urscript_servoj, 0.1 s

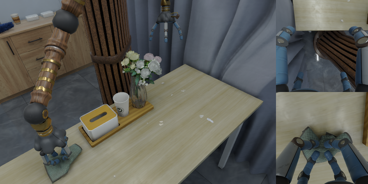R joints -21 -38 84 60 43 -64 -78, -158 -735 40, -1 0 -100, 99 -10 -1, 29, tips 0 -25 179, 22 0 177, 0 23 177, -24 0 178. L joints -36 -49 15 134 26 -75 119, 223 188 223, 6 -28 -96, 10 -95 29, 195, tips 0 110 179, 110 0 179, 0 -110 179, -110 0 179. Torso joints 660. Base. Camera 351 -1127 806, -21 75 -63, 97 22 -6
servoj([-0.3637, -0.6695, 1.4651, 1.0514, 0.7535, -1.1091, -1.3666]) # right
rq_move(217) # right
set_thumb([0.000, -0.025, 0.179]) # right
set_index([0.022, 0.000, 0.177]) # right
set_middle([0.000, 0.023, 0.177]) # right
set_ring([-0.024, 0.000, 0.178]) # right
servoj([-0.6286, -0.8631, 0.2686, 2.3350, 0.4461, -1.3160, 2.0801]) # left
rq_move(0) # left
set_thumb([0.000, 0.110, 0.179]) # left
set_index([0.110, 0.000, 0.179]) # left
set_middle([0.000, -0.110, 0.179]) # left
set_ring([-0.110, 0.000, 0.179]) # left
set_torso([0.660])
set_base([0.000, 0.000, 0.0000])

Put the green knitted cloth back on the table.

servoj([-0.3125, -0.6876, 1.4428, 1.1465, 0.7480, -1.1691, -1.3390]) # right
rq_move(197) # right
set_thumb([0.000, -0.031, 0.179]) # right
set_index([0.034, 0.001, 0.179]) # right
set_middle([0.000, 0.031, 0.178]) # right
set_ring([-0.031, 0.000, 0.179]) # right
set_base([0.000, 0.000, -0.0006])
